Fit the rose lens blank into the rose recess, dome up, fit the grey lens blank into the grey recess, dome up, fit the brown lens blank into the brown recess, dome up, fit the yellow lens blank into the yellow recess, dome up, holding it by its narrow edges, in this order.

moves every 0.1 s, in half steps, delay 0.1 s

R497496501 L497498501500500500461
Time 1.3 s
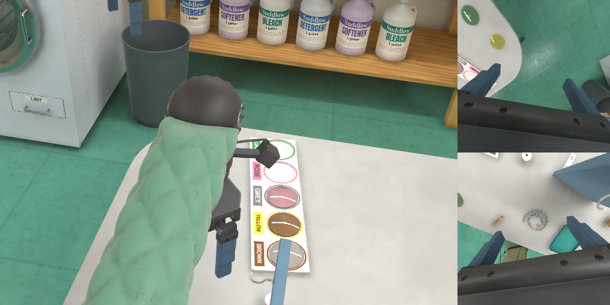C539 R498655385500600500551500414110e461619266 L452643525500600500449500586110e340607581

L503502497499496502500
L512508489496488505500
L529518478492480510500
L542528470489472513500
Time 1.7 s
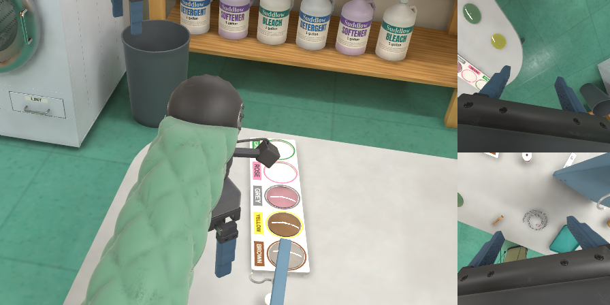C539 R498654385500600500551500414110e461619266 L455645523497600498444500583071e342607580

R498498499 L556536461485464518500
L568542452481456519500e592526462
R496496501 L574548446479452518500e591532460
L581550444477452517500e587540459
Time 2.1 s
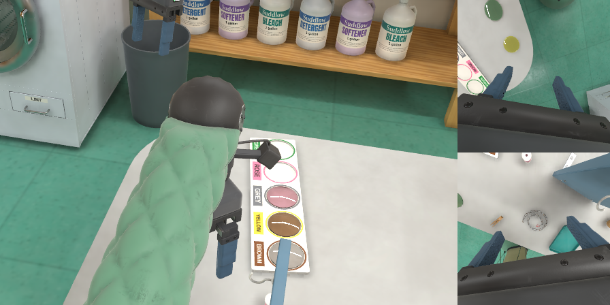C539 R498655385500600500551500414110e461619266 L468654514486598483423500563071e357610574

L584552443474452514500e584554460
L586550441473452512500e575558461
L586554441472452507500e568562463
L589556440471450505500e563572465
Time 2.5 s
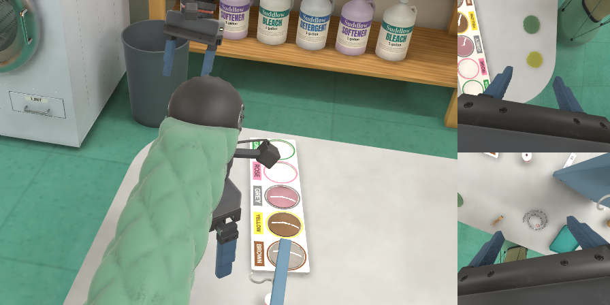C539 R498655385500600500551500414110e461619266 L487665502485591460405499532071e373619567

L590556443469450504500e552574467
L590558445468450499500
L588562448469450498500
L588560450470450494500
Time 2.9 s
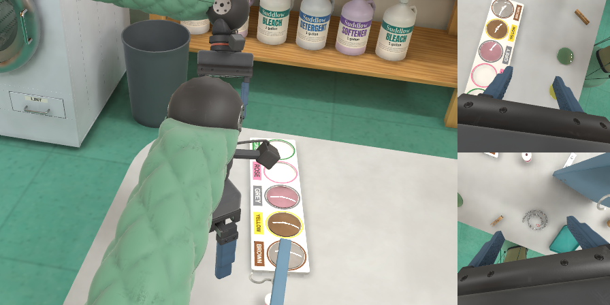C539 R498655385500600500551500414110e461619266 L507679490502579439400499496071e384633561

L585562452471452492500e526580473
L586566454470450489500e527580471
L578560460475454487500
L567558466479460488500
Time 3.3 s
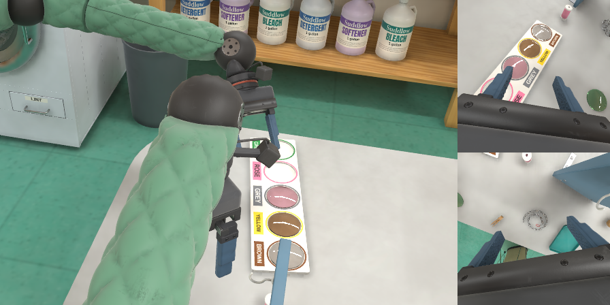C539 R498655385500600500551500414110e461618265 L527693479529564429408499461071e389648557

L551538476485472488500
L536532481491482490500
L523518489496490494500
L511508493
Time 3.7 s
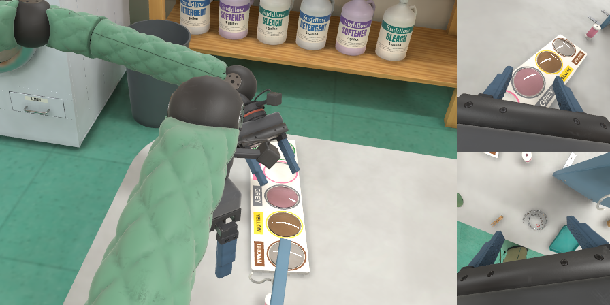C539 R498655385500600500551500414110e461618266 L537702474546555430416499445071e391659553

L503502499
hold
hold
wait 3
L496492501
